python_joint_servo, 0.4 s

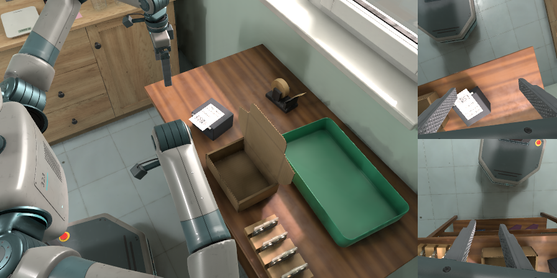R joints 102 37 -78 128 110 -99 93, 436 -141 223, 0 0 -100, -1 100 0, 48. L joints 122 58 -102 114 112 -97 56, 503 330 257, 0 0 -100, 0 100 0, 128. Torso joints 578. Camera 384 -560 1035, 18 57 -80, 95 -30 0
right.servo_j([1.786, 0.650, -1.354, 2.228, 1.923, -1.735, 1.616])
right.gripper.move(0.048)
left.servo_j([2.137, 1.016, -1.786, 1.996, 1.949, -1.695, 0.972])
left.gripper.move(0.128)
torso.move(0.578)

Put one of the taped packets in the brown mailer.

right.servo_j([1.687, 0.690, -1.394, 1.947, 1.748, -1.772, 1.230])
right.gripper.move(0.042)
